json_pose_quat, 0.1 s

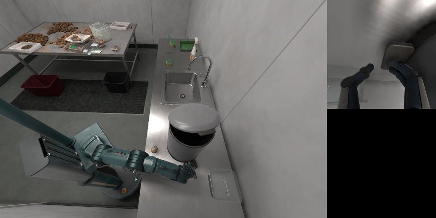R 453 -535 958, 47 -14 -87, 33 94 3, 29, tips 0 -23 122, 10 20 121, -10 22 123. Camera 225 -493 1824, 40 42 -82, 73 -68 0
{"arm": {"position": [0.453, -0.535, 0.958], "rotation": [0.251, 0.168, 0.953, -0.029], "gripper": 0.029, "thumb": [0.000, -0.023, 0.122], "index": [0.010, 0.020, 0.121], "middle": [-0.010, 0.022, 0.123]}}

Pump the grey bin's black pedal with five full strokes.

{"arm": {"position": [0.451, -0.535, 0.938], "rotation": [0.244, 0.166, 0.955, -0.030], "gripper": 0.031, "index": [0.010, 0.023, 0.123], "middle": [-0.010, 0.023, 0.123]}}
